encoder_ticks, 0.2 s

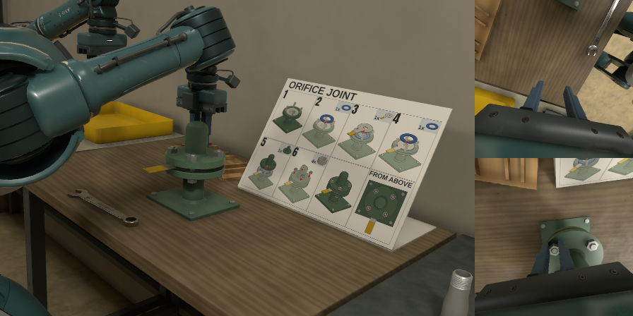R joints 111 -13 -105 64 -63 82 46, 438 138 129, 1 -1 -100, 45 -89 1, 18. L joints 125 86 -86 132 -60 115 -8, 256 333 222, 0 0 -100, -88 -48 0, 40. Torso joints 291. Base. Camera 53 -894 412, 41 87 -28, 91 -40 8
3313,1900,851,2778,1332,2984,2568,18,3472,3026,1065,3554,1365,3362,1957,40,291,0,0,2048

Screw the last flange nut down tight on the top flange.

3325,1897,836,2778,1346,2977,2733,28,3471,3026,1065,3554,1365,3361,1957,41,291,0,0,2048
